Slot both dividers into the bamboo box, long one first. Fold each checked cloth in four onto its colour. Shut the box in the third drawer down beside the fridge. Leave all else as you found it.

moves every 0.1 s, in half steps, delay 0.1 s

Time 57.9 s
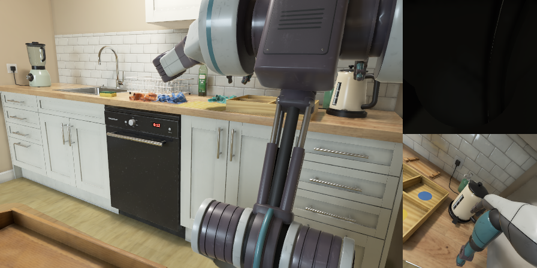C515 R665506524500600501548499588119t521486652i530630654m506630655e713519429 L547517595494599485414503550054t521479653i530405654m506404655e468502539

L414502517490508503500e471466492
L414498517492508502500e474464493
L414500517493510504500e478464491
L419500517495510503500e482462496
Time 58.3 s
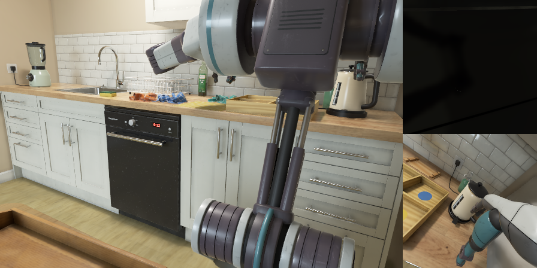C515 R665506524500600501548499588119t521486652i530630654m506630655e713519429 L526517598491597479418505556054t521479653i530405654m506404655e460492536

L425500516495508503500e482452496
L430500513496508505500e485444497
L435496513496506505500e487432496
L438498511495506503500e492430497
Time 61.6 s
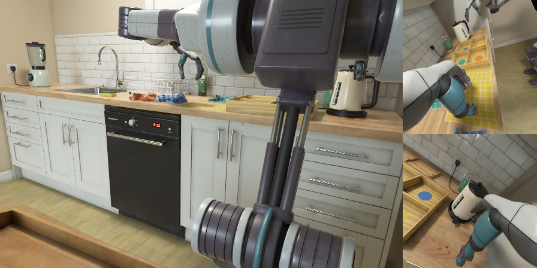C515 R665506524500600501548499588119t521486652i530630654m506630655e713519429 L488515613498599489400498507054t521479653i530405654m506404655e435464518

L501498515509470500500
L502498517509470500500
L501500520506468499500
L499502521506468499500
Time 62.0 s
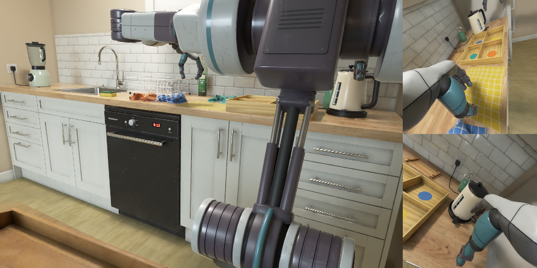C515 R665506524500600501548499588119t521486652i530630654m506630655e713519429 L489515616499600495401499483054t521479653i530405654m506404655e430467513

L498500521507470501500
L497500524504468500500
L498500526504468500500
L498500526504468500500
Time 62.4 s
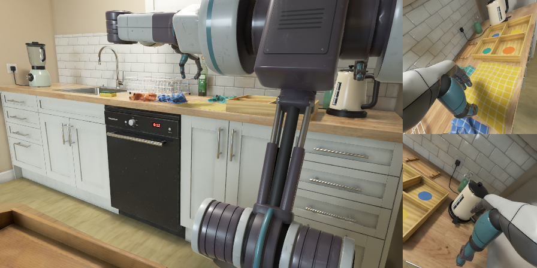C515 R665506524500600501548499588119t521486652i530630654m506630655e713519429 L488515622500600498410499457054t521479653i530405654m506404655e427469510

L497500529503468501500
L496500531503468501500
L496502531503468501500
L496502531500468500500
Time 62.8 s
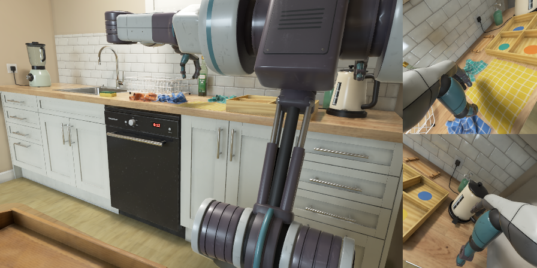C515 R665506524500600501548499588119t521486652i530630654m506630655e713519429 L488514628500600499421500439054t521479653i530405654m506404655e427469510

L496502531500468500500
L496502531503468501500
L495502530503470501500
L496500527501472502500
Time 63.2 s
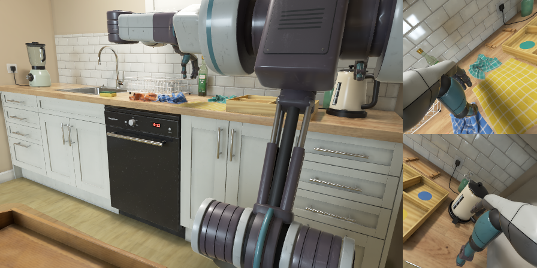C515 R665506524500600501548499588119t521486652i530630654m506630655e713519429 L487515634501600499438500422054t521479653i530405654m506404655e428468511

L497500520501478502500
L497500513501486502500
L498500505
L501500502
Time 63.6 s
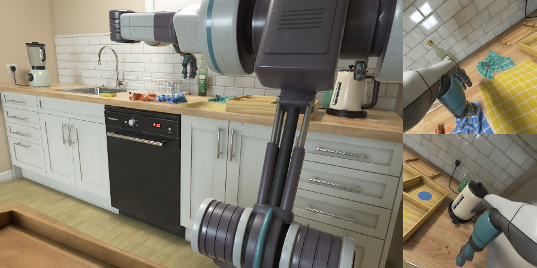C515 R665506524500600501548499588119t521486652i530630654m506630655e713519429 L486515639500600499452500412054t521479653i530405654m506404655e430467513

hold
hold
R500502500 L500502500
hold
R500502500e500494491 Le499488498
